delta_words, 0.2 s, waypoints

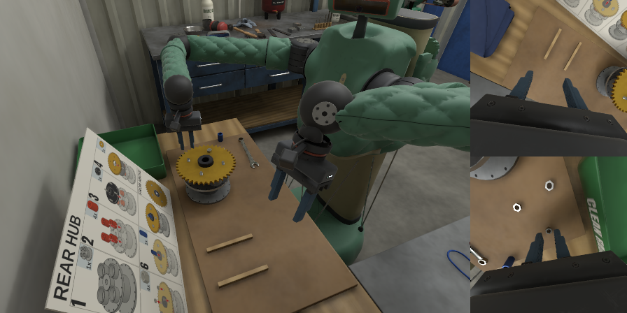R -174 567 755, 0 100 0, -99 0 -13, 22. L 97 426 365, -25 95 -19, -60 0 80, 60. Camera 616, -1 63 77, 100 1 0

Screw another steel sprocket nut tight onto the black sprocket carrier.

R down 24 L right 0
